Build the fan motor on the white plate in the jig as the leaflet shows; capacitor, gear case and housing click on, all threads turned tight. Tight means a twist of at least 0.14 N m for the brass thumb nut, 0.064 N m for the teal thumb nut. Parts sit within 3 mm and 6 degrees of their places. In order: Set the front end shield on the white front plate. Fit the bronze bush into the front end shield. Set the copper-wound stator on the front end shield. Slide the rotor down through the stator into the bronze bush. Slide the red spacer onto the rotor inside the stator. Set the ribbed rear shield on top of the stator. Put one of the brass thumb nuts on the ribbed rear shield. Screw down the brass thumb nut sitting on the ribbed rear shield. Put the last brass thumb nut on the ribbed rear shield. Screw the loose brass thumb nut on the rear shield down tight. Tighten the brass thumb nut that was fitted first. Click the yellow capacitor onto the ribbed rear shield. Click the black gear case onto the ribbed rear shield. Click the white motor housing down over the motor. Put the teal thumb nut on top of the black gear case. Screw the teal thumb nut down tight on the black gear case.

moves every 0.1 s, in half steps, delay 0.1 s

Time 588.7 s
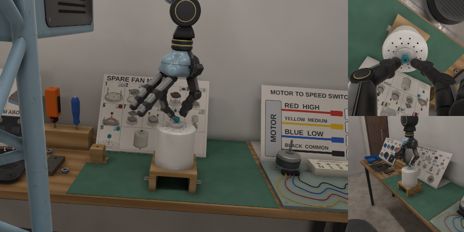C519 R510568461500600500410500455015t500479676i530625657m500518678r470625657e447403449

Rt500504500m500495500
Rt500504500m500495500
Rt500504500m500495500
Rt500504500m500495500
Rt500504500m500495500
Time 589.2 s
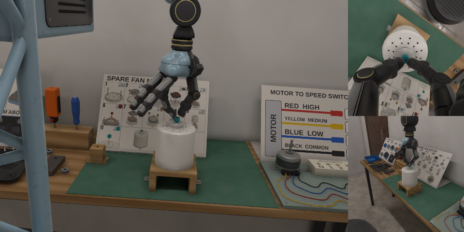C519 R510568462500600500410500455002t500485676i530625657m500511678r470625657e447403449

R500502500t500504500
R500504500t500504500
R500506500t500503499i500499501m500493497r500499501
R500506500t500503499i500493506r500493506
R500506500t500506497m500488495
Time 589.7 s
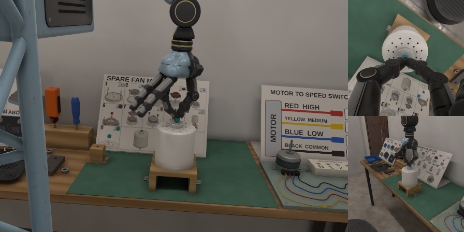C519 R510569462500600500411500455000t500488676i530624657m500508678r470624657e448403450

Rt500507497i500494505m500487495r500493506
Rt500508497i500496503m500486494r500495504
Rt500508496i500496503m500485493r500496503
Rt500509496m500484493
Rt500510496i500496502m500483492r500498501
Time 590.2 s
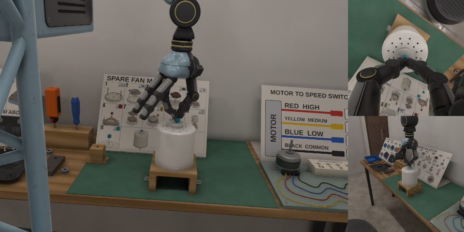C519 R510569461500600500411500455000t500488676i530613666m500507678r470613666e448403450

Ri500497502m500482492r500497502
Rt500511495i500497502m500481491
Rt500512495m500480490r500498502
R500508500t500513494i500498502m500479489r500498501
R500510500i500498501m500478489r500497501
R500510500t500514493i500497501m500477488r500499501
Rt500515493i500498501m500476487r500498501
R500512500t500516493i500499501m500475487
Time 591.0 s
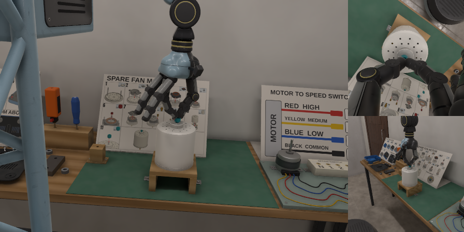C519 R510569461500600500411500455000t500488675i530609669m500507678r470609669e448403450

Rt500516492i500498501m500474486
Rt500517492i500497502m500473485r500498501
Rt500518491m500472484
Ri500498501m500471484r500498502
Rt500519491i500498501m500470483r500498502
Rt500520490i500498501m500469482r500497502
Ri500498501m500468481r500498501
Rt500521489m500467480
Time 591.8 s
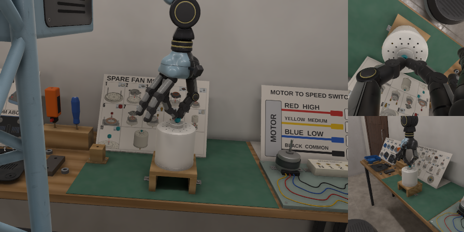C519 R510569461500600500411500455000t500488675i530603672m500507678r470603672e448403450

R500514500t500522488i500498501m500466479r500498501
Rt500523488i500498501m500465478r500497501
R500516500i500497502m500464478
Rt500524487m500463477r500498501
R500518500i500497502m500462476r500498501
Rt500525486m500461475
hold
R500516500t500527485i500498501m500460473r500498501
Ri500498501m500459472r500497501
Rt500528484i500497501m500458471r500497502
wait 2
R500518500i500499501m500457471r500498501
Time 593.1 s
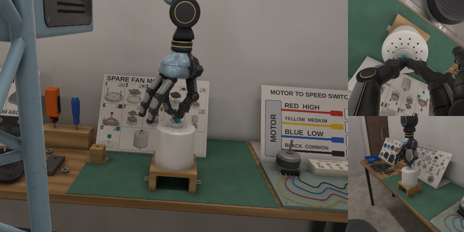C519 R510569461500600501411500455000t500488675i530596676m500507678r470596676e448403450

R500520500
hold
R500522500
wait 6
R501524502
hold
hold
R501508502t500525486i500502498m500461474r500502499
R501514502t500514493i500514492m500478487r500514492
R500512500t500500499i500520489m500500498r500522487
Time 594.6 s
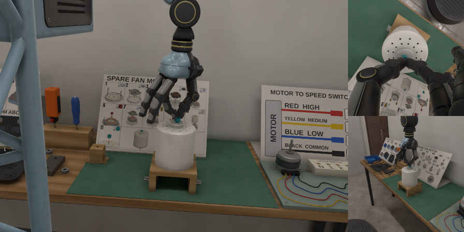C519 R510569462500600500411500455000t500489675i530599674m500507678r470599675e448403450

R499506498t500494501i500522486m500508501r500521486
Rt500493501i500516489m500508501r500516489
Rt500492502i500506495r500510492
Rt500492502i500505496
R501504502i500504496
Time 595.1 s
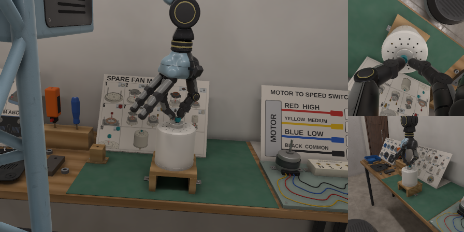C519 R510569461500600500411500455006t500486674i530622660m500515678r470624657e448403450

Rt500492503i500503497
Rt500492503i500503497
hold
Rt500498501i500504497m500498500
Rt500507498i500502498m500492497r500499501
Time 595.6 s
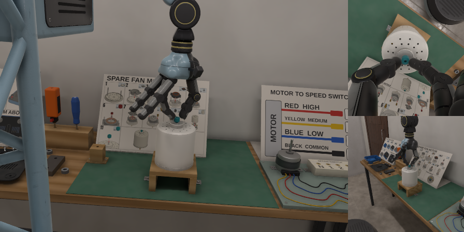C519 R510570461500600500411500455013t500478677i530622659m500515678r470625657e448404450

R500500503500496500500t500504499i500502498m500498500r500500499
R500504503500476500500t500505498m500496499r500500499
R498506501500456500500t500505498i500497503m500494498r500498501
R502508499500444500500t500505498i500494505m500492497r500499501
R502506499500442500500r500499500
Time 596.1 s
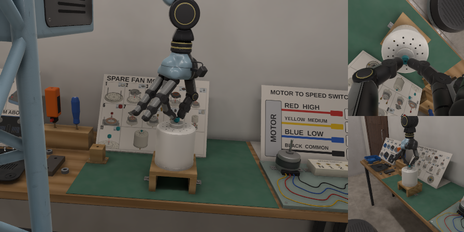C519 R510570462500600500426500433006t500482676i530621660m500512677r470618663e451403449

R500506500500442500500
R500506500500442500500i500496503r500501499
R500506500501442502500i500496503
R502506499501442502500r500504497
R502506499500442500500
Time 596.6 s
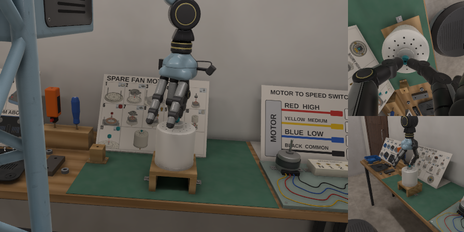C519 R510570462500600501470501405006t500483676i530615665m500512677r470615665e458399446

R500506500500442500500
R498506501498442501500
R502508499498442501500
R500508500500440500500
R500506500501442502500
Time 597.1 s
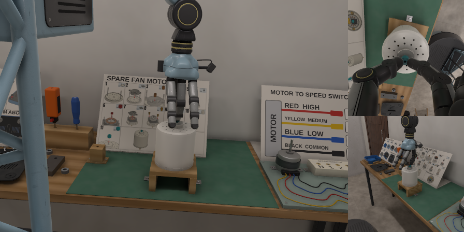C519 R510570462500600500523500403006t500482676i530614665m500512677r470618663e465396443

R500506500501442502500
R500506500500442500500
R500506500500442500500
R498508501498442501500
R500508500498442501500
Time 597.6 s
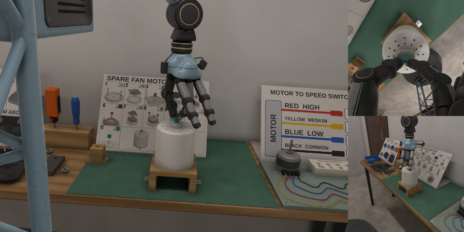C519 R510570462500600500569500427006t500482676i530614665m500512677r470618663e472394439

R500506500500442500500
R500506500501442502500
R500506500501452502500
R500506500500474500500
hold
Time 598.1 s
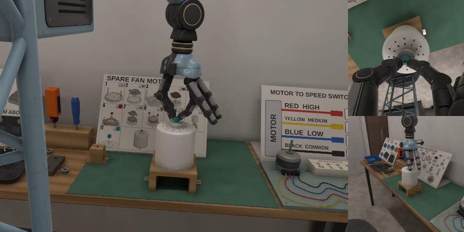C519 R511570462500600501593500463006t500482676i530614665m500512677r470618663e478393437

hold
hold
hold
R503494500498500501500t500502500m500496499
R503488500500508503500t500501500m500499500e488494501
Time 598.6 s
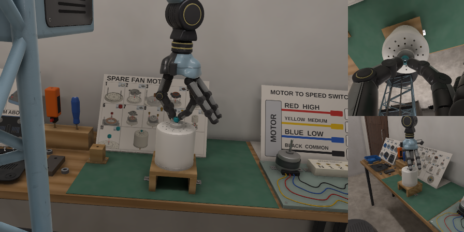C519 R511569462500600500593500463005t500483676i530614665m500511677r470618663e477393437

R504490499500546503500t500499500m500501500e473500511
R502496499498588501500t500499500i500502499m500504501r500501499e457508520
R500500500499608498500i500506495m500504501r500504497
R499500498498610497500i500507494r500505496
R499500498499608498500r500505495
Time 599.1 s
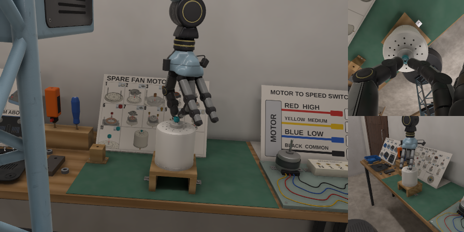C519 R511568462499600500544500410007t500483676i530617664m500513677r470621661e466395441

R498500501499604498500i500509492m500501500r500504497
R500500500499600498500r500504497
R499500498499596498500e451522522
R500500500499594498500r500502498
R500500500497594500500
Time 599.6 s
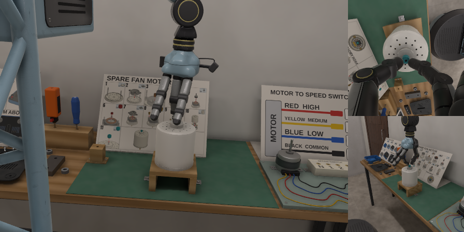C519 R511568462499600500455500411008t500483676i530622659m500514678r470624657e453400448

R498502501497592500500
R498500501499590498500r500502498e463522514
R500500500499588498500
R500500500499588498500
R501500502499586498500
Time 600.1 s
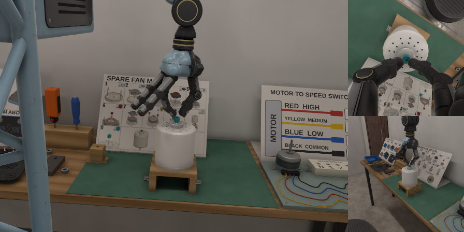C519 R510568462499600500404499474008t500483676i530623659m500514678r470623659e442407452

R501500502499586498500
R500500500499586498500
R500500500499584498500
R500500500499584498500
R501500502499586498500
